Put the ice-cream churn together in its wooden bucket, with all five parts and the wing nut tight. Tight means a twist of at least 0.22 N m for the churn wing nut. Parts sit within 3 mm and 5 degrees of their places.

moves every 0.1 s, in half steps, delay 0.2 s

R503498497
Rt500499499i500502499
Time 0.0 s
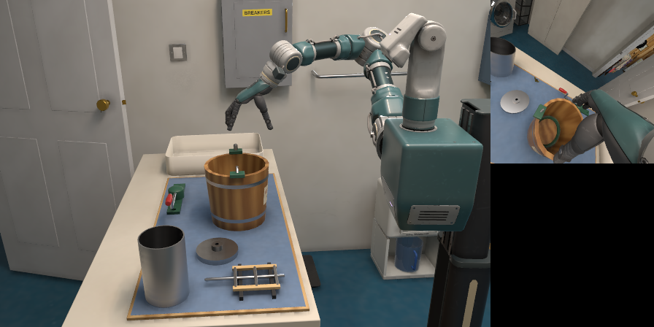C523 R497604568500600500400500508096t515488623i521606624m504606625r487607622l472604602e593556609

Rt500492497i500509496m500505498r500503499
Rt498485492i500517490m500513492r500510495l499505497
Rt499481487i500521485m500518487r500513492l499511492
R500500498t499484488i500514489m500517487r500519485l498517485
Rt501490491i500509490m500512491l499513488
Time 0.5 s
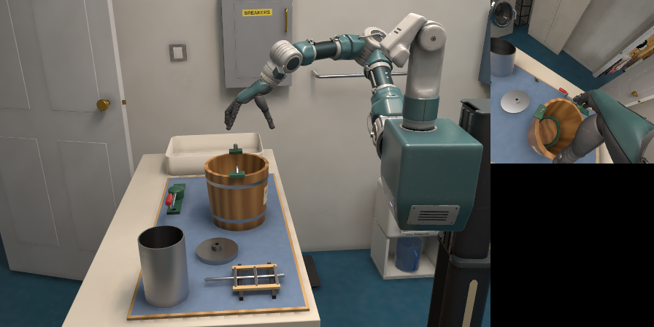C523 R497604568501600500400501508096t515480620i521612621m504612622r487611620l472606601e593556609

Rm500506495r500509492
Rl499505494
hold
B499500503
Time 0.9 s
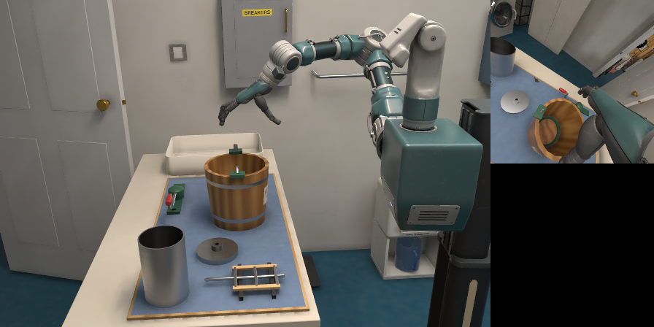C523 R497604568501600500400501508096t514464607i521629608m504630609r487629605l470622587e593556609

B497501510
B494503521
B491504533
R503498495 B487506544
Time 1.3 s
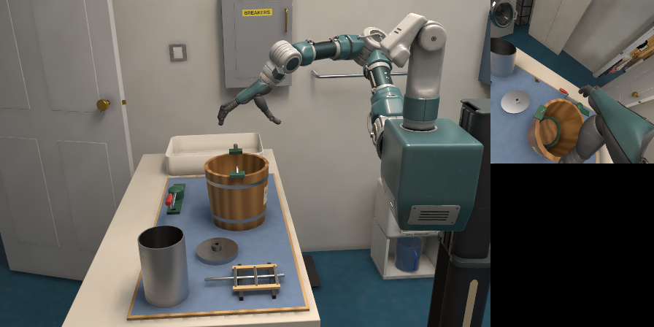C523 R497604567501600500400501507096t515463607i521630607m504630608r487630605l469625583e593556608

B484506553
B482507561
B480507568
B478509575
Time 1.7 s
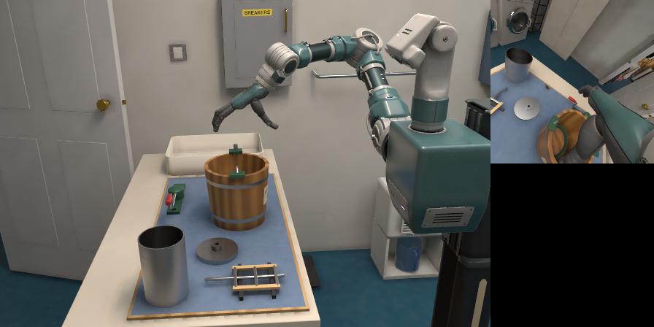C523 R494604552501600500400501496096t515463607i521630607m504630608r487630605l469625583e584556604

B477509579
B476509583
B475509584
B475509585
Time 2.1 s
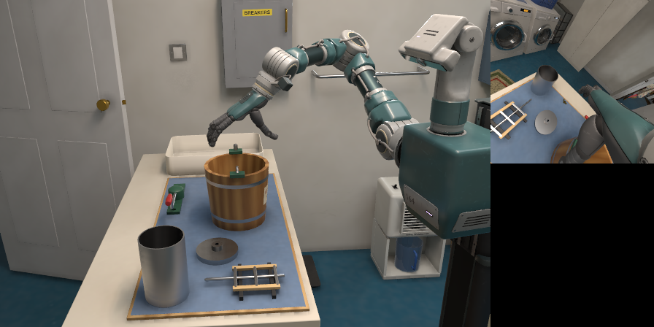C523 R493604524501600500403501475096t515463607i521630607m504630608r487630605l469625583e571556593

B475509584
B476509582
B477509577
B479508571
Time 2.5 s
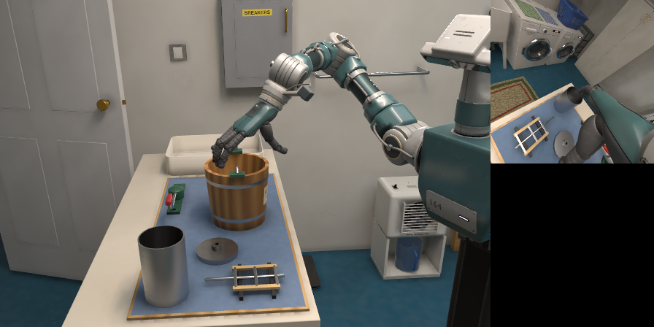C523 R500604492501600500412501453096t515463607i521630607m504630608r487630605l469625583e558556578

B481507565
B484506557
B487506548
B489505538
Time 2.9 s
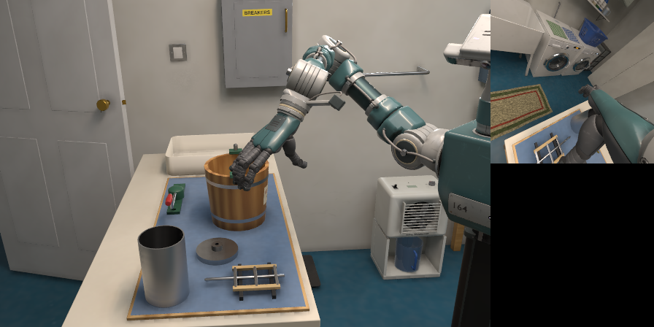C523 R511604467501600500424501436096t515463607i521630607m504630608r487630605l469625583e551556563

B492503528
B495502517
hold
hold
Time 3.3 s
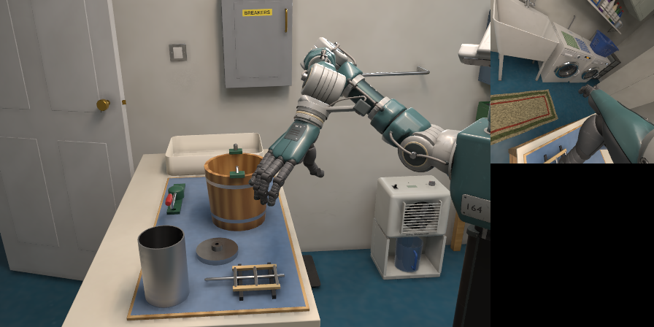C523 R520604454501600500432501427096t515463607i521630607m504630608r487630605l469625583e548556554

hold
hold
hold
R484506509500504500500t500504503i500496503m500496503r500497503l501497504
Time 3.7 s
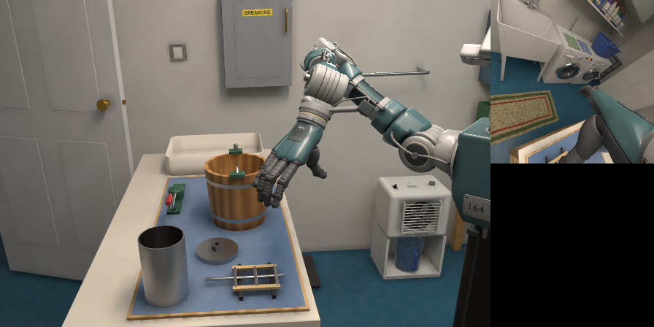C523 R520604453501600500432501426096t515463607i521630607m504630608r487630605l469625583e548556553

R459514517500508500500t500505504i500495504m500495504r500496504l502496505
R432522528500514500500t500504504i500496504m500495504r500495504l502496505
R416526534500518500500t500503503i500497503m500497503r500496503
R409530539500518500500t500501501i500499500m501500500r500498502
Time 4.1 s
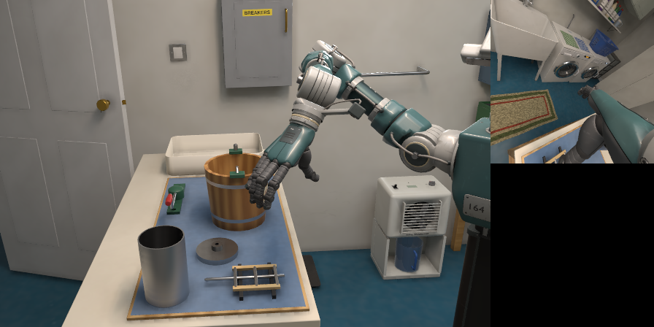C523 R515606455501600500430501429096t515467610i521626610m504626611r487627608l470622587e547558554

R407532538500518502500t500508504i500495502m500497501
R407532538502520502500t500501500i500500501m500500501
R409532539502520502500t500505502i500497502m500498501
R409532539502518502500t501510505i500493503m500496501
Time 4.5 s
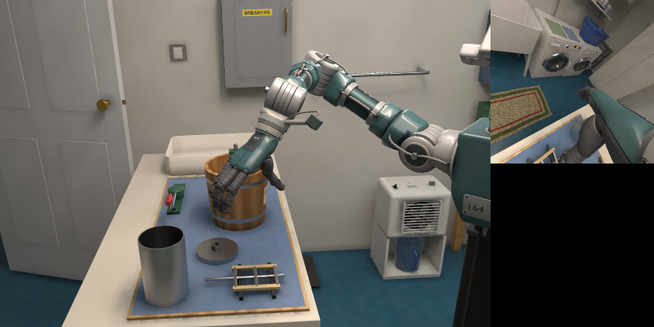C523 R495613462501600500421501438096t515472613i521622613m504624613r487625610l471620589e544564556

R409534539500518502500t500497499i501500500m500499500
R407534538500520502500t500499500i500500501m500500501
R410534537500520502500t500504502i500497501m500499501
R410534537500518502500t500496498i500503499m500502500
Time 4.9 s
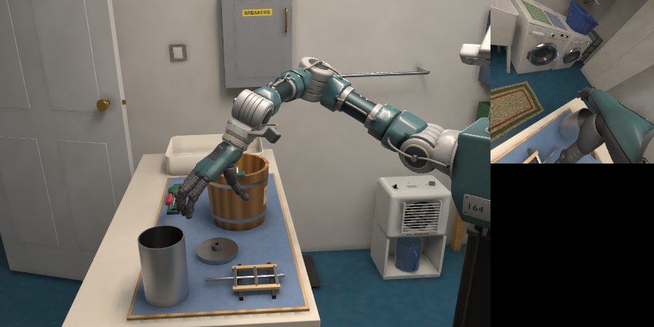C523 R476620470501600500414501450096t515475615i521620614m504622614r487624610l471620589e540568555

R412536537500518502500
R412540537502520502500
R416540534502518502500i500501499
R434538528500514502500
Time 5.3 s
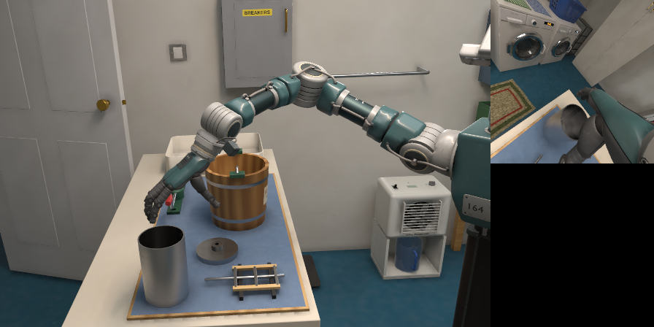C523 R457627478501600500408500462096t515472613i521623614m504624614r487624610l471620589e536570550

R454532520500510502500
R479520512
R495508503
hold
